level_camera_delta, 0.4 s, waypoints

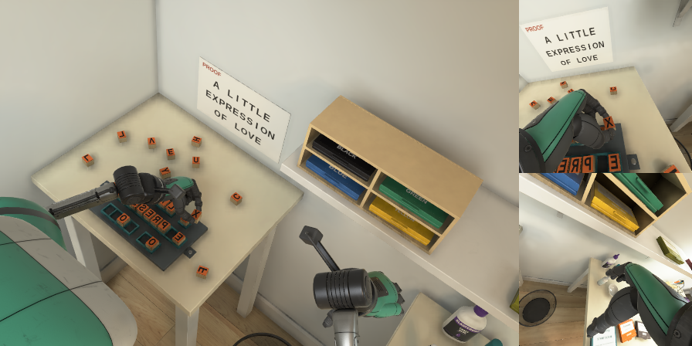R 277 787 354, 0 100 0, 88 0 47, 96, tips 15 -12 123, 21 106 124, 4 106 125, -13 107 122, -28 104 102. L -24 993 665, 41 89 -18, -40 0 -92, 10, tips 15 -29 124, 15 -62 125, 6 -45 63, -10 -42 56, -22 -42 51. Base. Camera 1060, 10 77 63, 99 -13 0

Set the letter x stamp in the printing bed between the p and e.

R500500500500500500500 L446506468499529500490t501484495i502514495m500500500r500500501l500500500 B499501500
